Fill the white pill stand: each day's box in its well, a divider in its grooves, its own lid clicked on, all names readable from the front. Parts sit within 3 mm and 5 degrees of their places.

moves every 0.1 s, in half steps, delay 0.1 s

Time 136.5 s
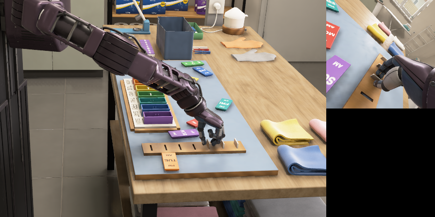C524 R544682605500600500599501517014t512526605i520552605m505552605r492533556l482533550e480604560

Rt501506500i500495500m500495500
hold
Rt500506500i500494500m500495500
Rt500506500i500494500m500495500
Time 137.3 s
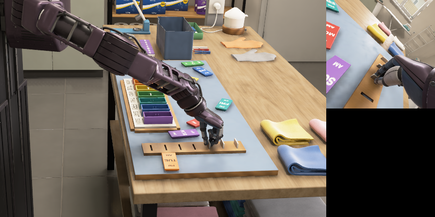C524 R544682605500600500599500517001t512532606i520544606m505546606r492533556l482533550e480604560

Ri499499499
Rt501508497i500499498r500500498l501500498
Rr500500498l501500498
hold
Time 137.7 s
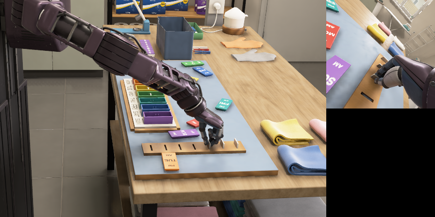C524 R544682605500600500599500517000t513533605i520545606m505546605r492534553l482533548e480604560

R499492502i499497499r500500498l500500498
R499478502
R496462505
R494448508
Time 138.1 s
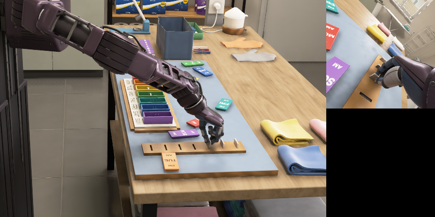C524 R544679605500600500599501517000t513533604i520546606m505546605r492534551l482533546e480603560

R482444524e499464492
R466450549i499496498r500501499l500501499e504470501
R448466573e510490513
R437482590e514506521
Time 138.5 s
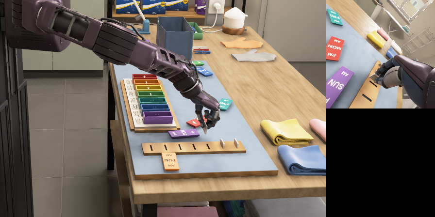C524 R540669612500600500599500517000t513533604i520546606m505546605r492534550l482533545e479597558

R431494596e522514534
R429500599e528514546
R429500599500502500500e531518556
R430500600e532520564
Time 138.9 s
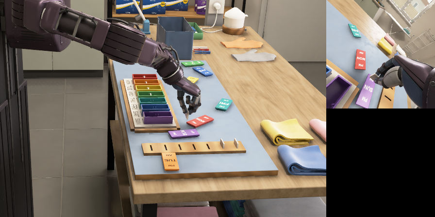C524 R524668633500600500599500516000t513533604i520546605m505546605r492534550l482534545e485599568

R431500598500500500500e534512578
R430500600e539484594
R429500599e537476608
R430502597e530470620
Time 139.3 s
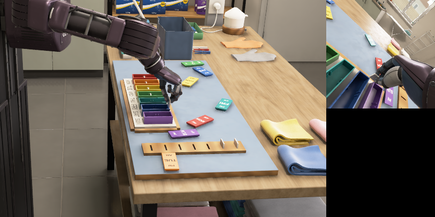C524 R512668651500600500599500516000t513533604i520546605m505546605r492534550l482534545e491600581

R439504584e520470610
R457506560e509478589
R472506537e502488557
Re501490526
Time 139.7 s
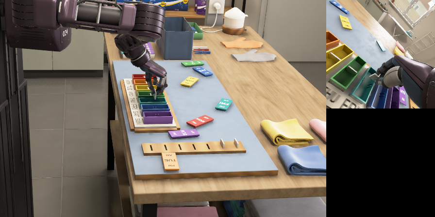C524 R502669666500600500599500516000t513533604i520546605m505546605r492534550l482534545e496595602

hold
hold
R499500502
hold
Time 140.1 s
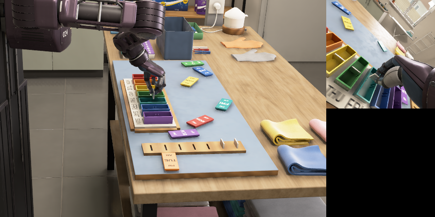C524 R501669667500600500599500516000t513533604i520546605m505546605r492534550l482534545e496593606

R499502502500492500500
R500504500500484500500
R498504499500480500500
R498504499500482500500
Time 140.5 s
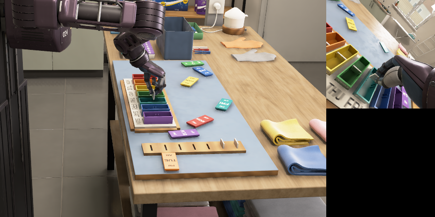C524 R501670667500600500597500523000t513533604i520546605m505546605r492534550l482534545e496593605

R499506502500488500500
R499510502
R499514502
R499518502
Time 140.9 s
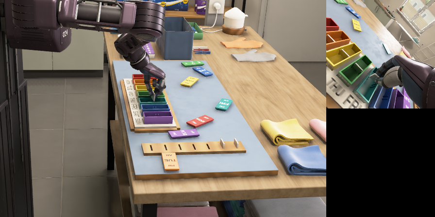C524 R501672667500600500595500530000t513533604i520546605m505546605r492534550l482534545e496594603

R499522502
R497524500
R497524500e499512504
R497528500
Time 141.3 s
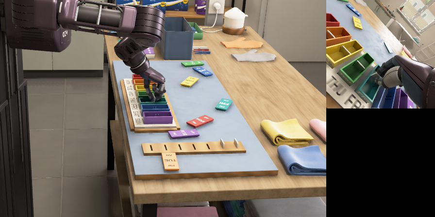C524 R501676667500600500595500530000t513533604i520546605m505546605r492534550l482534545e496597603

R499524502
R500518500
hold
Rr499501500
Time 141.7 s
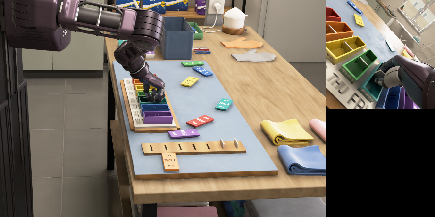C524 R501680667500600500595500530000t513536604i520544605m505545605r492534550l482534545e495600604

R499500502t500502500i500499500
Rl500500501
Rr500500501
Rt500501500i500499500m500501500
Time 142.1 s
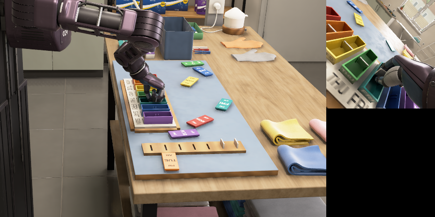C524 R501680667500600500595500530000t513536604i520544605m505545604r491535550l482534545e495600604

Rt500497500i500502500m500503500r500499502l501499502
Rt500493500i500505500m500505500r500499504l501499503
Rt500492500i500506500m500505501r500499504
Rr500499503l500499502
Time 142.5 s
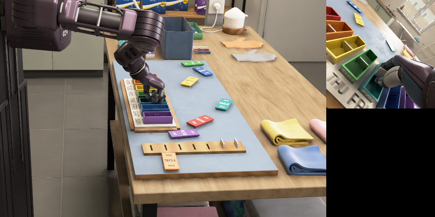C524 R501680667500600500595500530005t513531604i520548605m505549605r491534554l482533548e495600604

Rr500500502l500500502
R499492502
R499480502
R499466502
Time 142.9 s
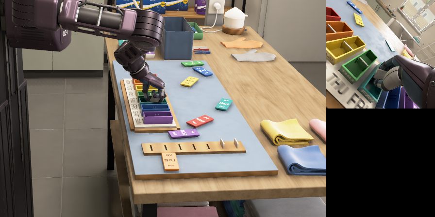C524 R501679667500600500595500530010t513528604i520551605m505551605r492534556l482533550e495600604

R499454502
R505458494t500498500i500502500m500502500e502462487
R516474482e500472480
R534490461500502500500
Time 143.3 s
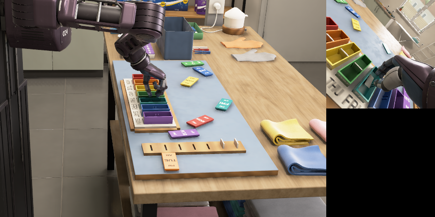C524 R502671666500600500595500530012t513527604i520552605m505552605r492534556l482533550e496594602

R557496438500504500500e490508423
R573498420500506500500e482522397
R576500412500506500500e477514403
R576500412500506500500e477496420
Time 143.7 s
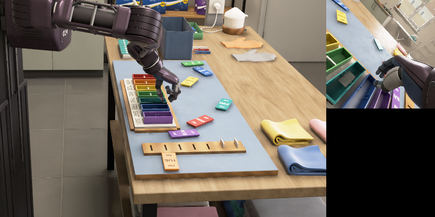C524 R514671652500600500596500527014t513526604i520553605m505552605r492534556l482533550e494594588

R576500415500506497500e478486433
R577500418500506497500e479484444
R577498418500506500500e484482458
R577498413500506500500
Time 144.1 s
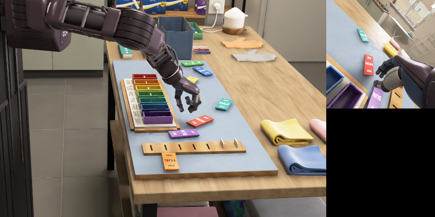C524 R530671634500600500597500523014t513526604i520553605m505552605r492534556l482533550e489592574

R577498413500506500500
R576504415498506499500
R575510419498506499500
R564518428498506499500e493528490
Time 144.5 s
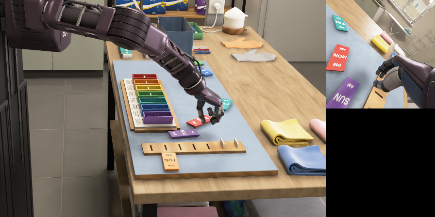C524 R546671616500600500598500519014t513526604i520553605m505552605r492534556l482533550e486590568

R547520448e493540490
R526516469
R511506488501502498500
hold
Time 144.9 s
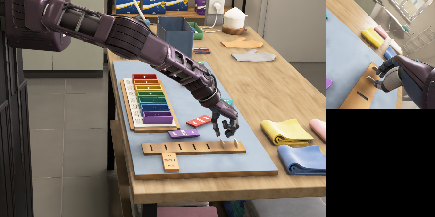C524 R554675606500600500599500517014t513526604i520553605m505553605r492534556l482533550e485596567

hold
R498500503498500499500
hold
hold
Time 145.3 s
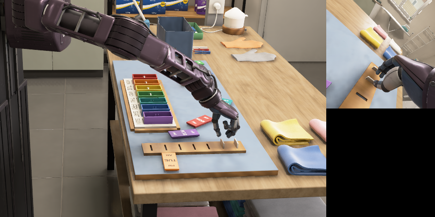C524 R554675606500600500599500516014t513526604i520553605m505553605r492534556l482533550e485596567

hold
hold
hold
R496498502
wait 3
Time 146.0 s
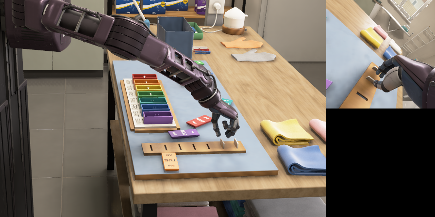C524 R554675606500600500599500516014t513526604i520553605m505553605r492534556l482533550e485596567

R499514504
R501528506502500501500
R501532506
R500524503
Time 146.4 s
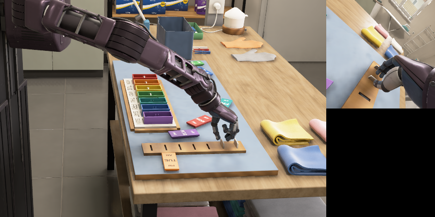C524 R554679607500600501599500516014t513526604i520553605m505553605r492534556l482533550e486598568

R499514502
R499506502
hold
hold
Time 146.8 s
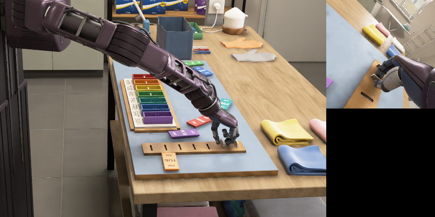C524 R555682607500600501599500516014t513526604i520553605m505553605r492534556l482533550e486601569

hold
Rt500504501i500495500m500495500
hold
Rt500504500i500495500m500495500
Rt500506500i500495500m500494500
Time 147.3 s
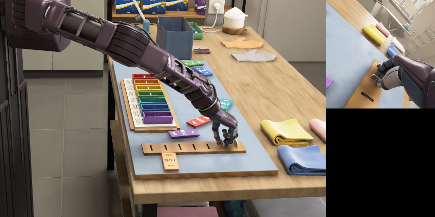C524 R555682607500600501599500516007t513529605i520549605m505548605r492534556l482533550e486601569

R499500502t500506500i500495500m500495500
Ri500495500m500495500
Rt500505498i499498499m500498498r500500499
Rt501507496i499498498m500497497r500500497l500500498
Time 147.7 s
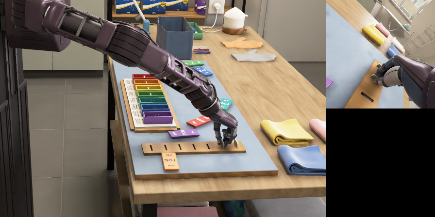C524 R555682607500600501599500516001t513531606i521545606m505545607r492534556l482533550e486601569

hold
Rt501507498l501500498
Rt500506498r500500498l501500498
hold
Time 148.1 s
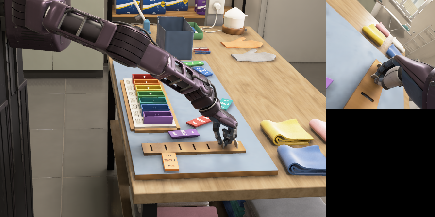C524 R555682607500600501599500516001t513532604i520545605m506545605r492534553l482533548e486601569

hold
R499484502r500501498l500501499
R498470503
R494454505
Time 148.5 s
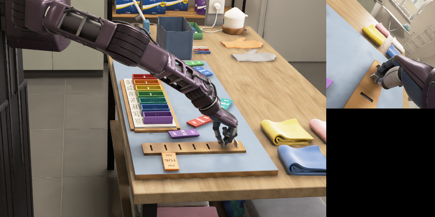C524 R555680607500600501599500516001t513532604i520545605m506545605r492534551l482533546e486601569

R487444510
R467446530e497462488
R444456551
R425474566
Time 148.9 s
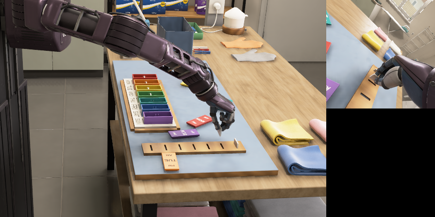C524 R550670611500600501599500516001t513532604i520546605m506545605r492535550l482534546e485594566

R414490575
R410498580e508506513
R410500580
R410500580499498502500
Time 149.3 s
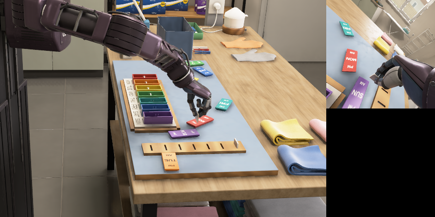C524 R531668628500600501599500516001t513532604i520546605m506545605r492535550l482534546e485594567

R410500580
R410500580e523518552
R410500580e525520564
R419502572e526504572
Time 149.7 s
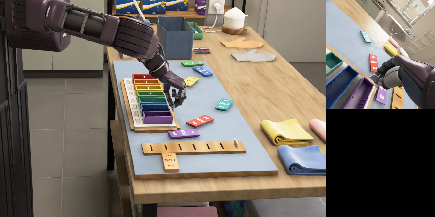C524 R515668642500600500599500517001t513532604i520546605m506545605r492535550l482534546e488597573

R430502563e526486579
R454506541e518484563
R476508522e510488537
hold
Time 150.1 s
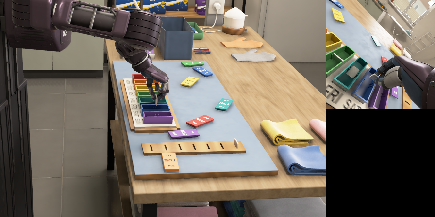C524 R503669653500600500599500517001t513532604i520546605m506545605r492535550l482534546e493596587

R499502502
hold
hold
Rt501506498l500500499
hold
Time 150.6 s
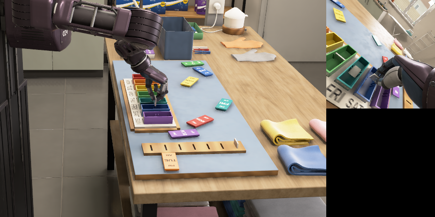C524 R503670653500600500599500517001t513532604i520546605m506545605r492535550l482534546e494596589

hold
hold
R500500500498500499500
hold
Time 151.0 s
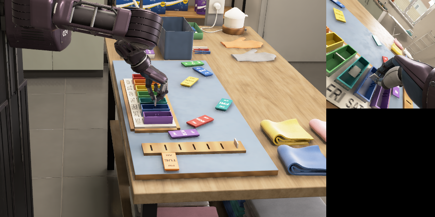C524 R503670653500600500599500517001t513532604i520546605m506545605r492535550l482534545e494596589

R499500502
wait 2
R499504504500498500500
R500508507500496500500
R501510506
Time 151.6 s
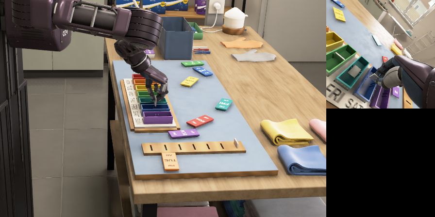C524 R503670653500600500598500518001t513532604i520546605m506545605r492535550l482534545e494596589

R499510504
R499512502
R497516500
R499520502
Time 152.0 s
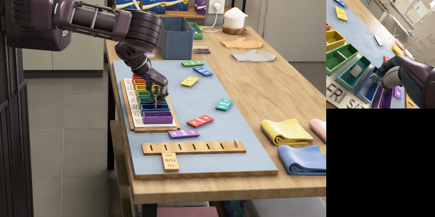C524 R503672654500600500598500519001t513532604i520546605m506545605r492535550l482534545e494598590

R499524502
R499526502
R499524502
R499520502
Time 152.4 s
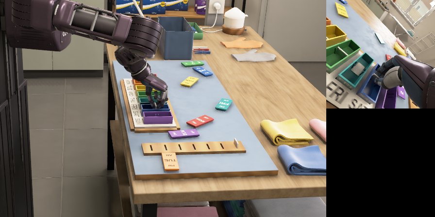C524 R504678654500600500598500519001t513532604i520546605m506545605r492535550l482534545e493602590

R499512502
R499506502
hold
hold
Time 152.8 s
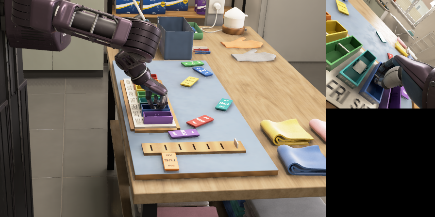C524 R504680654500600500598500519001t513532604i520546605m506545605r492535550l482534545e493604590

Rt501504499i499498500m500498500
Rt500501500i500499500m500499500
Rt500499500i500501500m500501500
Rt500497500i500503500m500503500
Ri500504500
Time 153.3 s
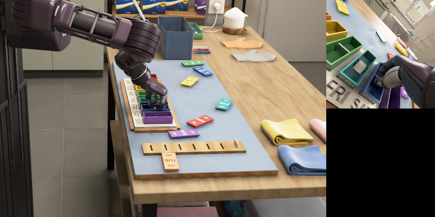C524 R504680653500600500598500519002t513531604i520546605m506545605r492535550l482534545e493604590

hold
Rm500503500r500500502l500500501
Ri500501500l500499502
R498496503t500499500l501498503e503490502
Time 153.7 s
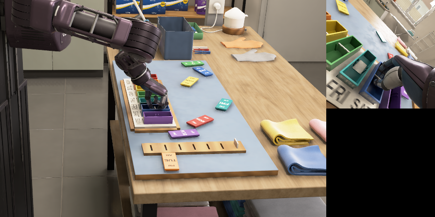C524 R504680653500600500598500519008t513529604i520550605m506549605r492535550l482534545e493604590

R498480503r500500502
R499462502l500500501
R500452500r500500502l500500501
R497454500
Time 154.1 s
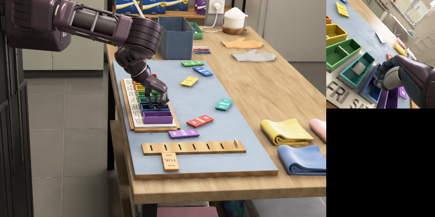C524 R503676654500600500598500519010t513528604i520550605m506550605r492535553l482532548e494601590

R499470502l500500501
Rr500500501
Rl500501501
Rr500499501
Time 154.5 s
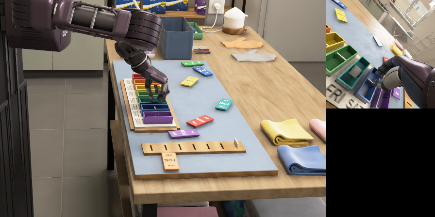C524 R503670654500600500598500519010t513528604i520550605m506550605r492535554l482532549e494596589

hold
B500500502
B499498510
B499496521
B499493532
